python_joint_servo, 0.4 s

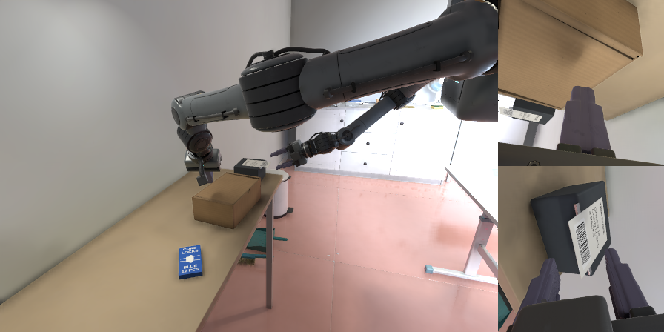R joints 36 55 -81 98 23 -30 -24, 592 -266 96, 90 13 -42, 42 6 91, 48. L joints 73 26 -85 57 -51 11 53, 673 102 148, 23 -54 -81, 92 39 0, 0. Torso joints 464. Base. Camera 203 738 478, 43 -83 -35, -89 -45 -2
right.servo_j([0.634, 0.964, -1.414, 1.712, 0.409, -0.528, -0.426])
right.gripper.move(0.048)
left.servo_j([1.282, 0.451, -1.483, 1.001, -0.893, 0.189, 0.924])
left.gripper.move(0.000)
torso.move(0.464)
base.move(0.000, 0.000, 0.000)

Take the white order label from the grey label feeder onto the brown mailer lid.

right.servo_j([0.669, 0.920, -1.433, 1.648, 0.392, -0.521, -0.400])
left.servo_j([1.283, 0.449, -1.485, 0.995, -0.893, 0.192, 0.921])
